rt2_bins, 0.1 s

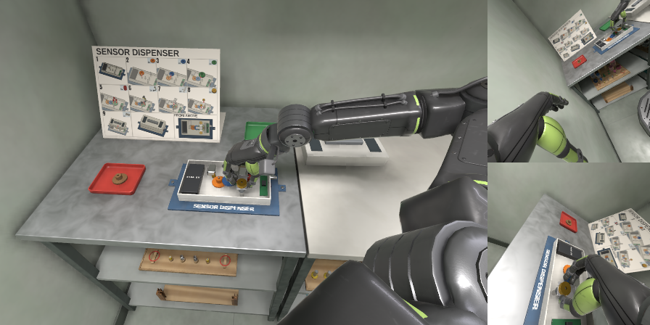R 411 -277 877, 1 0 -100, 86 51 1, 28, tips 15 26 124, 24 69 125, 6 69 125, -10 42 58, -22 41 53. L 267 414 1075, 0 0 -100, -85 53 0, 96, tips 15 12 123, 21 -106 124, 4 -106 125, -13 -107 122, -28 -104 102. Base. Head -36 45. Camera 86 -47 1344, 57 -41 -71, -59 -81 0

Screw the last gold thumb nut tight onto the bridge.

0 128 128 128 127 128 153 178 128 128 128 128 128 128 129 128 128 128 128 128 128 128 129 128 128 128 128 128 128 0 128 128 128 128 128 128 128 128 128 128 128 128 128 128 128 128 128 128 128 128
